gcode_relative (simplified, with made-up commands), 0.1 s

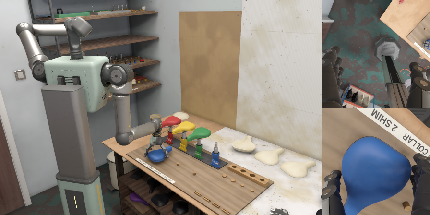R 369 -296 52, -9 3 -100, -8 100 3, 126, tips 0 -78 143, 23 76 146, 0 76 146, -23 76 146. L 451 263 601, 0 0 -100, 0 -100 0, 126, tips 0 76 145, 23 -74 147, 0 -74 147, -23 -74 147. Base. Camera -1207 -859 1059, 89 29 -36, 29 -96 -5

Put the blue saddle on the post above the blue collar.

T1 G91 G1 X0.0 Y0.0 Z0.0 A0.0 B0.0 C0.0 S124.6
T1 M100 (thumb) 0.0 1.0 0.0
T1 M100 (index) 0.0 -2.0 0.0
T1 M100 (middle) 0.0 -2.0 0.0
T1 M100 (ring) 0.0 -1.0 0.0
